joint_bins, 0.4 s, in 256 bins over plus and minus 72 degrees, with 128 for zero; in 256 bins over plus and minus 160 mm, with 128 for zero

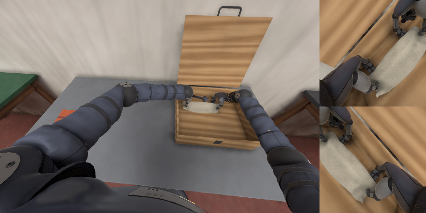R joints 48 25 -42 56 54 -52 -14, 698 -225 825, 0 1 -100, 90 44 1, 35, tips 15 21 124, 23 71 125, 6 70 126, -10 40 66, -21 39 60. L joints 71 3 -99 56 43 -50 66, 666 -34 825, 1 0 -100, -99 14 -1, 34, tips 15 -22 125, 23 -72 125, 6 -71 125, -10 -40 66, -21 -39 60. Torso joints 733. Base. Head 15 52. Camera 121 19 1438, 60 16 -79, 26 -97 0

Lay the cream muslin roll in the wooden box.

129 127 128 127 128 128 127 60 128 131 128 128 123 128 128 121 128 128 128 128 128 128 128 128 128 128 127 129 129 127 56 128 123 128 128 133 128 128 134 128 128 128 128 128 128 128 128 128 128 128 128 128
